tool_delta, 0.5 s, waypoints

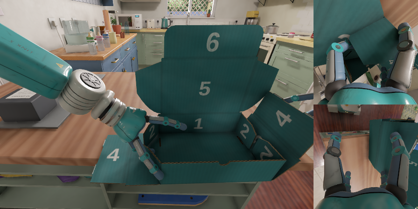R 340 225 264, -64 77 -3, -56 -45 70, 126, tips 0 -73 124, 72 0 123, 0 72 124, -72 0 123. L 10 273 259, 74 67 0, -1 1 100, 126, tips 0 84 116, 36 0 122, 0 -88 113, -73 0 123. Base. Head 0 31. Camera 1151, 0 52 85, 100 0 0

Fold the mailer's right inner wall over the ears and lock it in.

R535539517517483499490t500507500i491500500m500492500r508500500 L504499505500499500500t500495503i516500500m500510505r500500500 B500500500
